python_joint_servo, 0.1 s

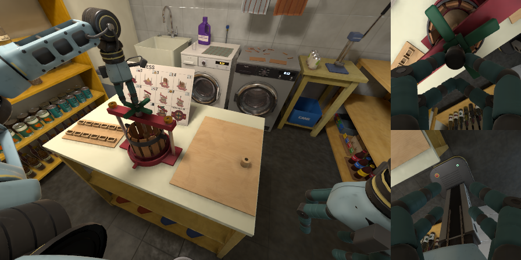R joints 125 59 -94 141 -58 93 17, 273 -161 1116, -1 0 -100, -43 -90 1, 34, tips 19 -25 131, 19 25 131, -19 25 131, -19 -26 131. L joints 128 68 -115 87 -77 102 -112, 470 418 1133, 0 0 -100, -64 -77 0, 18, tips 18 16 130, 19 -18 131, -19 -5 126, -19 5 126. Torso joints 728. Base. Head 21 44. Camera 129 31 1431, 66 26 -70, 36 -93 0
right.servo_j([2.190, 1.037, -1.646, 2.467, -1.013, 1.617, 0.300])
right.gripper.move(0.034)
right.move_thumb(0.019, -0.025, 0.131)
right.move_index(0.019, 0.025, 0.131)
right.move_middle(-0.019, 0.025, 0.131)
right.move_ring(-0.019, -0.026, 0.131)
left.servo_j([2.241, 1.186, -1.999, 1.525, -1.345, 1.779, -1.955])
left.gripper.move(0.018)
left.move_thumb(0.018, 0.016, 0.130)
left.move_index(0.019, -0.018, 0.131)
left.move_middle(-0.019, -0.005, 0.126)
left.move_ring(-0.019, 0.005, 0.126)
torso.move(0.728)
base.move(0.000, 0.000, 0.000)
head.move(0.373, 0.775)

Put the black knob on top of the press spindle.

right.move_middle(-0.019, 0.026, 0.131)
left.servo_j([2.240, 1.184, -1.998, 1.528, -1.344, 1.779, -1.950])
left.gripper.move(0.004)
left.move_thumb(0.018, -0.011, 0.117)
left.move_index(0.019, 0.023, 0.102)
left.move_middle(-0.019, 0.021, 0.107)
left.move_ring(-0.019, -0.021, 0.108)
